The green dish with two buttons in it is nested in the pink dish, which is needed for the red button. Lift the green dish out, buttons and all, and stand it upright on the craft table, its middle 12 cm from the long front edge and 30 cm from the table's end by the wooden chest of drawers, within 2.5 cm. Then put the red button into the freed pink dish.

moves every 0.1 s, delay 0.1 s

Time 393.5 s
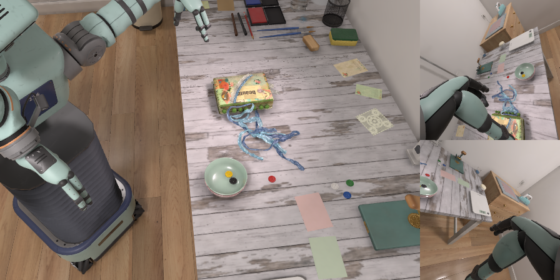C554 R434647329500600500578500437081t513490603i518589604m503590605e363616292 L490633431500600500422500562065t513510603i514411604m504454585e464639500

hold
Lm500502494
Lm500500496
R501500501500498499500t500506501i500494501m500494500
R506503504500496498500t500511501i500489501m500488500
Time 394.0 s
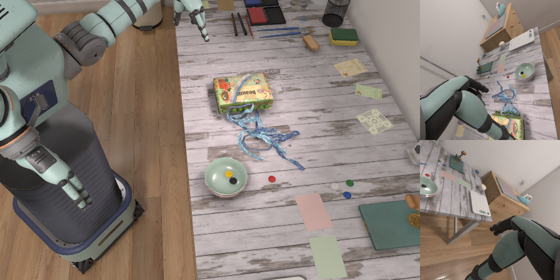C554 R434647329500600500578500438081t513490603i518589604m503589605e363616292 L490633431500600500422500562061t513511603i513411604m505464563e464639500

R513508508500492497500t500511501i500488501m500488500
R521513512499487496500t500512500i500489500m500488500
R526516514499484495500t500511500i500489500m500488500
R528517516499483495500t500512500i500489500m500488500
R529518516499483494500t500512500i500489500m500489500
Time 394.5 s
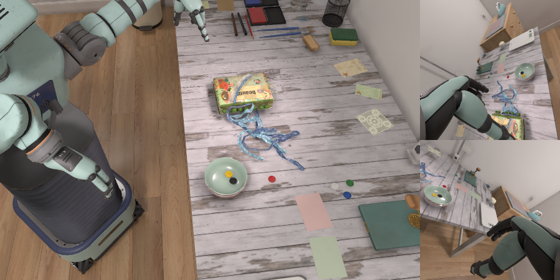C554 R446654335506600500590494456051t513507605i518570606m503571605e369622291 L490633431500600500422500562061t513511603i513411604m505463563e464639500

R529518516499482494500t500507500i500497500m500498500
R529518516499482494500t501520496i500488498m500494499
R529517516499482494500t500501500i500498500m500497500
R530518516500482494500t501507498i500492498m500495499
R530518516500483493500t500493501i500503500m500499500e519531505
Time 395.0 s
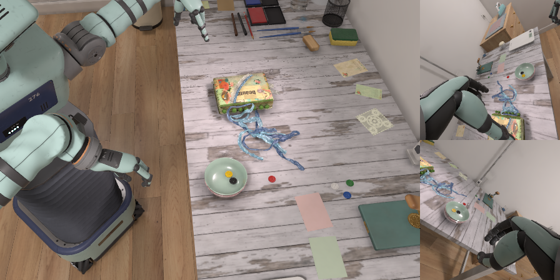C554 R463664344516599501598485488025t513522604i518559605m503561605e380633292 L490633431500600500422500562061t513511603i513411604m505463563e464639500

R531519517499484494500m500501500e522532509
R534520518499486495500i500504501e523528513
R537522519500488495500e524518518
R538523520500490496500e525513522
R538523521500491496500e527514526
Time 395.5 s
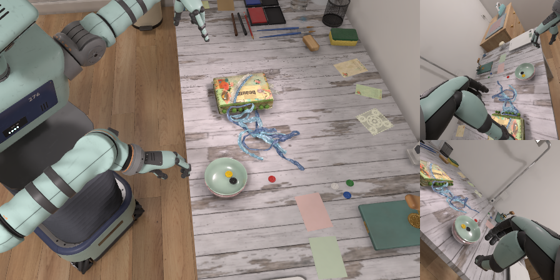C554 R485678355523597506596476517032t513517604i518561605m503562605e395647301 L490633431500600500422500562061t513511603i513411604m505463563e464639500

R537522520499492496500e525511528
R530517516499493497500e520509525
R520511511500495498500
R510506505500498498500
R503500501
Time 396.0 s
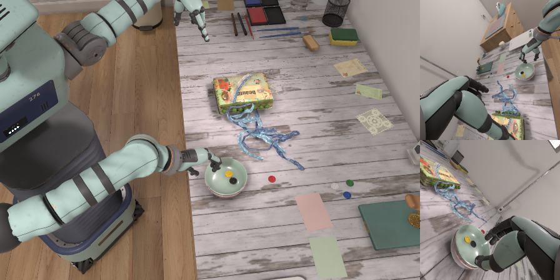C554 R499687363526596508592473527032t513517604i518561605m503562605e404651311 L491633431500600500422500562061t513511603i513411604m505463563e464639500

R500498500
hold
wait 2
R498498500
R497497500
hold
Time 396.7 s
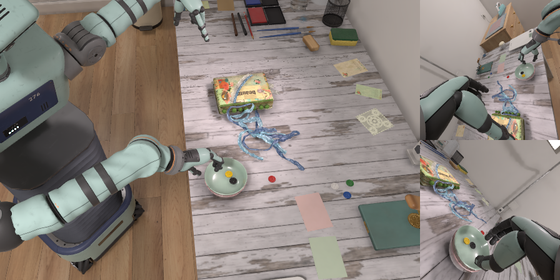C554 R500687363527596507592472527032t513517604i518561605m503562605e405652312 L490633431500600500422500562061t513511603i513411604m505463563e464639500

R497497500
hold
hold
R499503499t500502500i500498500m500498500
R499509499t500505500i500495500m500496500
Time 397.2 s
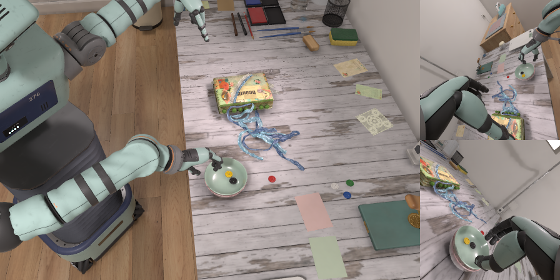C554 R499686363527596507592472527032t513517604i518561605m503562605e404652312 L490633431500600500422500562061t513511603i513411604m505463563e464639500

R499516500m500496500e501508501
R499522500t500504500i500495500m500496500e501507502
R498522499t500503500i500496500m500496500e501509502
R498518499t500499500i500499500m500501500
R498513500t500510498i500493498m500497499
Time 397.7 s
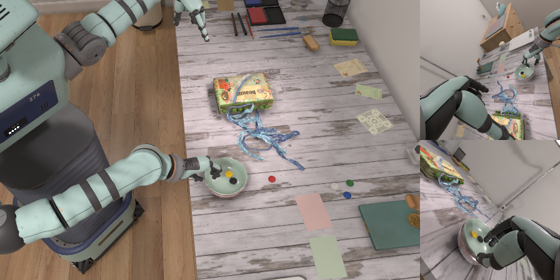C554 R500696362527596507592472527021t513522604i518555605m504557605e404655312 L491633431500600500422500562061t513511603i513411604m505463563e464639500

R498507500t499501500i500499500m500498500
R499502500501500500500t500505499i500497499m500498500
Rt501514495i499491497m500495498
Rt500501500i500499500m500499500
Rt501506498i500496499m500498499
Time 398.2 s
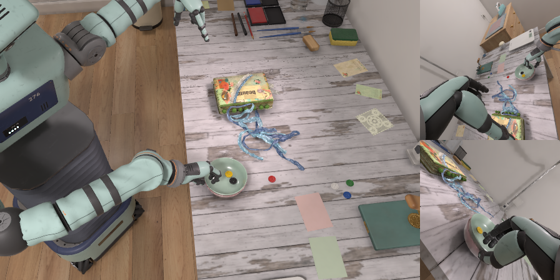C554 R500700362527596508592472527010t513529603i517549604m504554604e404658312 L490633431500600500422500562061t513511603i513411604m505463563e464639500

R498498500t499491503i501508502m500502501
Rt499495502i500502501m500500501
R498500500499500500500t499499502i500500501m500498501
R498502501t500503501i500497501m500497501
Rt500505500i500497500m500496500
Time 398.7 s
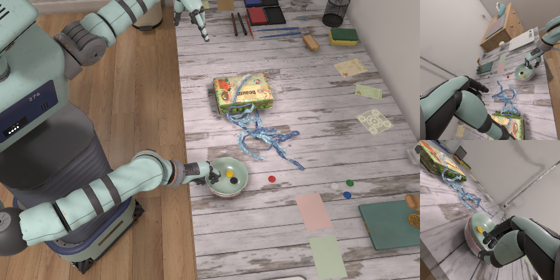C554 R500701362527596508592472527012t512527604i518551605m504553605e404658312 L490633431500600500422500562061t513511603i513411604m505463563e464639500

R498499500t500505500i500496500m500495500
Rt500505500i500495500m500495500
Rt500505500i500501500m500495500
Rt500504499i500497499m500499499
Rt501513494i499491496m500496497
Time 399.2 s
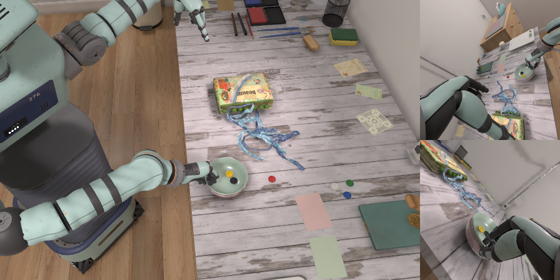C554 R499701363527596507592472527002t513533605i518548606m503547606e404658312 L490633431500600500422500562061t513511603i513411604m505463563e464639500

R498497500501500498500t503521489i499485493m500493495
R497495500502500495500t503523488i499484492m501491495
R497493499503500491500
R496491500504500487500i499485493
R496489500504500486500
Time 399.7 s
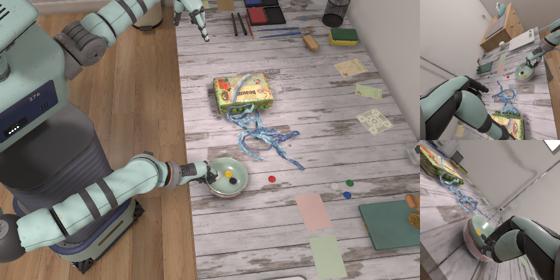C554 R499699363536593511589462526000t512536603i515546604m504547605e403661310 L490633431500600500422500562061t513511603i513411604m505463563e464639500

R497486500504499487500t503521490
R497481500503500490500
R497478500502500494500
R498480500m499488494
R499485500500500499500
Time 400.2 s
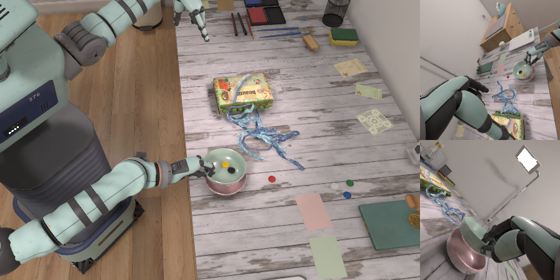C554 R499690363552584515581446524000t513535603i522545605m505549606e398666305 L490633431500600500422500562061t513511603i513411604m505463563e464639500

R499492500
hold
Rt504521489
hold
hold
hold
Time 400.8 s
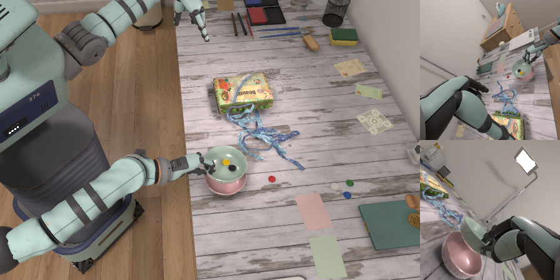C554 R499688363552584515581446524000t512535603i522544605m504548606e398665305 L490633431500600500422500562061t513511603i513411604m505463563e464639500

Rt505521490 Le503502498
L498499500t500498501i500502501
R500498494 L500504498500502500500t500493501i500507501
R501498487500502499500 L503512495500504500500t500490498i499511496
R503498476501504499500t505522490i495485493 L507523490500507499500t500488494i500512492e505517500
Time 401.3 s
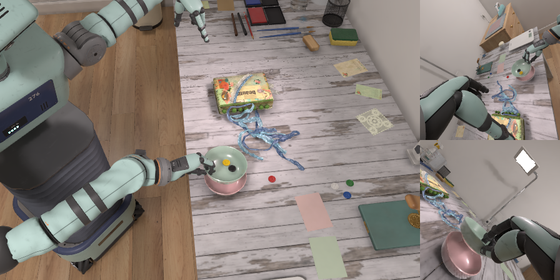C554 R499688362552584515581446524000t513535603i522544605m504548606e398665305 L491635431500600500423500563058t513509604i513414605m505463563e465640500

R505498466501504499500 L510534487500511500500i500509489e507525499
R507498461500505499500 L512540485500513500500i501509489
R507498459500506499500 L513542484500513500500t497502492i501510493
R506500460500506499500 L514541482499512499500i501509496
R505505463500505499500 L516538481499512499500t499501488i500502499e509525491
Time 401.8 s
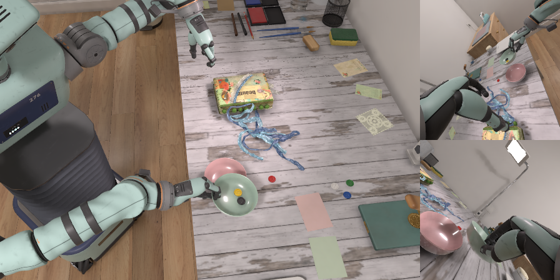C554 R503688343554583511582445516000t514536603i516547605m504546605e394664301 L497654424499600501437499577031t514492605i514433593m505463563e468652500

R505512468500504499500 L520531476500510500500t500494492i500503500e513512485
R504519474500504499500 L525523471500507500500t501489495e516500480
R503521480500503499500t502520490i501482491m500493496 L528517467499505499500t500496501i501506499m500500499e520499473
R501521486 L531513466499504499500t499504501i500501500m501500500e524509465
R500517493500501500500 L532511465499503499500t500499499e526518457
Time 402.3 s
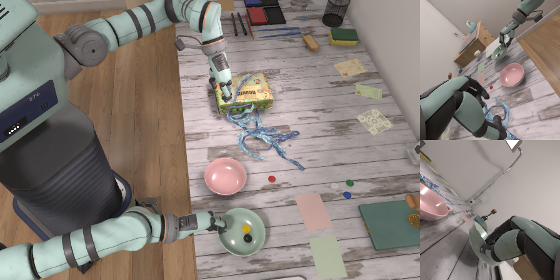C554 R506697327556583507582444510000t515536603i516547606m504545604e392668300 L510671409499600501451499587022t514486592i514439591m505463562e475657491

R499513498 L532510463499503499500t500496497i500502499e524522452
R498507500 L532509463499504499500t501485495i502512495m500500498e520520449
R497502500 L531510464500504499500t500497499i500499500m499500500e516517448
L531511464500503499500
R498499501t501520490 L531511463499503499500m500500501
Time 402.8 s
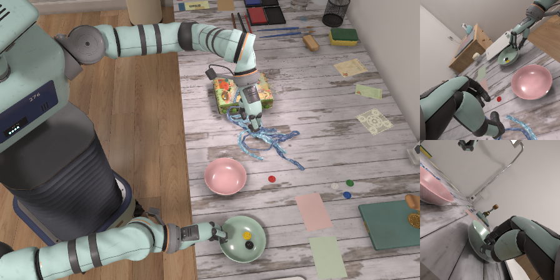C554 R507704325555583506582444509000t515536604i517547605m503546605e392672301 L529678389499600501458499591012t514479589i515446589m505463561e486666466

L530510465499503499500
L528509468500503499500
L521506475500502498500
L513503484
L506501493499500499500
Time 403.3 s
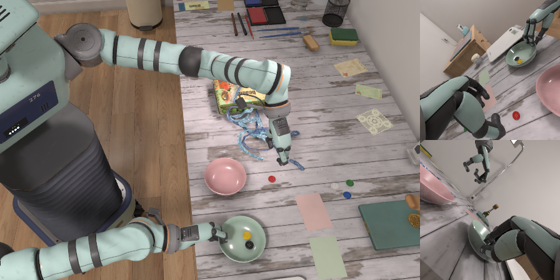C554 R507704324555583506582444509000t514536604i517546605m503546605e392672301 L544685371499600501464499593019t514483591i514439591m505463562e489667440

hold
Rt500520490
hold
R498498500
hold
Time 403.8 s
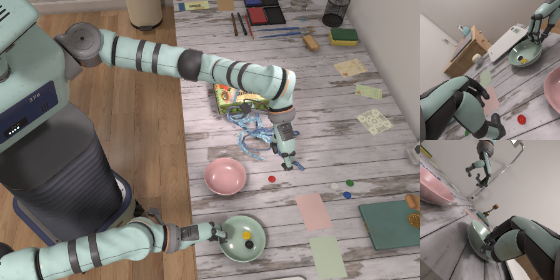C554 R507704325555583506582444509000t513536604i517546605m503546605e392672301 L546685369500600500464500593019t513483591i514439591m505463562e489666438

L498497501
L497495501
hold
hold
hold
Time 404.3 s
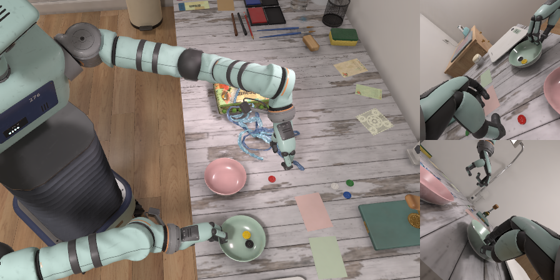C554 R507704325555583506582444509000t513536604i517546605m503546605e392672301 L546685369500600500464500593019t513483591i514439591m505463562e489666438

hold
Le501489502
Le503482507
Le503481506
Rt500520490 Le502483504
Le501482502
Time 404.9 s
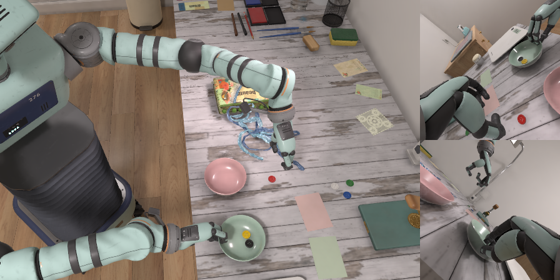C554 R507704325555583506582444509000t513535604i517546605m503546605e392672301 L546685369500600500464500593019t514483591i514439591m505463562e490660442

Le500482501
hold
hold
hold
hold
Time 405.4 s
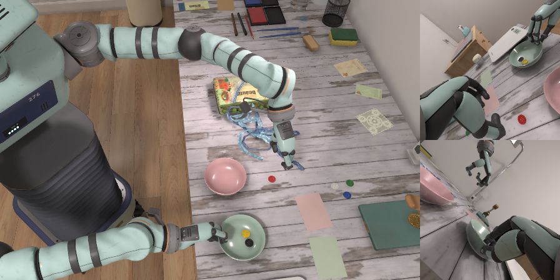C554 R507704325555583506582444509000t513535604i517546605m503546605e392672301 L546685369500600500464500593019t514483591i514439591m505463562e490653444

hold
Rt500516493i499486493m501493496 L497503501
Rt500506498i500495498m500497499 L497509501
R498495501t500499500i501500500m500501500 L498517501
R498491500i502501500 L498525501
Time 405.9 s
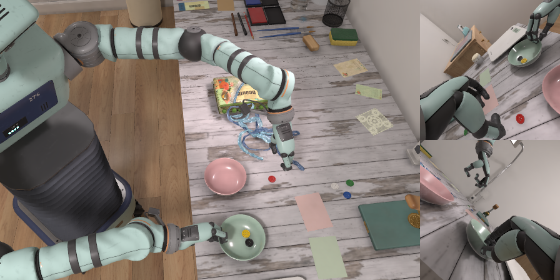C554 R507704325555583506582444509000t512535604i516546605m504547605e392672301 L546687369500600500464500593019t514483591i514439591m505463562e490654445

R495485500t500498500i500502500m500502500 L498528501e500512498
R491479500500500501500t500498500i500502500m500502500 L498527501
R486473500500500503500t500495500i500505500m500505500 L497523501500499500500
R482470499500500504500t500488500i500510500m500510500 L497521501
R480470498500500504500t500484500i500513500m500513500 L498519500
